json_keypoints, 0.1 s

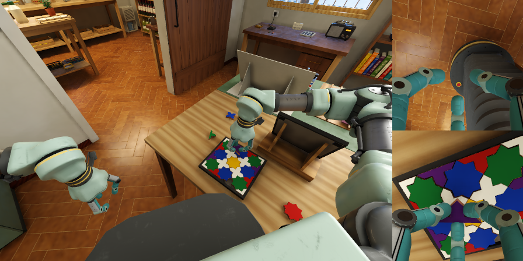R 420 -305 73, 1 0 -100, -95 30 -1, 18, tips 0 -18 146, 15 8 146, -14 8 145. L 358 204 85, 0 0 -100, 49 -87 0, 37, tips 0 26 147, 23 -13 147, -23 -13 147. Base. Head -17 47. Camera 102 -24 601, 65 -20 -74, -30 -96 0
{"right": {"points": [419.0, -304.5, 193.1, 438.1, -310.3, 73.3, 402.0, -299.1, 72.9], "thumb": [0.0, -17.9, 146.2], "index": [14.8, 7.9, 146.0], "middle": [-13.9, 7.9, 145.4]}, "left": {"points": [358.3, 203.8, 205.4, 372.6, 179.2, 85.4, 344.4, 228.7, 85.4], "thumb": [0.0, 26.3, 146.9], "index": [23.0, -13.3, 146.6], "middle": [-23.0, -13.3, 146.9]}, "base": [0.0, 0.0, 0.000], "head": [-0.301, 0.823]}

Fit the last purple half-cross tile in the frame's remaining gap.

{"right": {"points": [355.4, -256.7, 180.8, 366.9, -257.6, 60.8, 343.7, -255.3, 60.8], "thumb": [0.0, -9.8, 142.9], "index": [5.6, 1.3, 141.1], "middle": [-6.2, 3.1, 141.2]}, "left": {"points": [358.4, 203.8, 205.3, 372.6, 179.3, 85.3, 344.6, 228.5, 85.3], "thumb": [0.0, 26.4, 146.9], "index": [23.6, -13.7, 146.6], "middle": [-23.0, -13.2, 147.0]}}
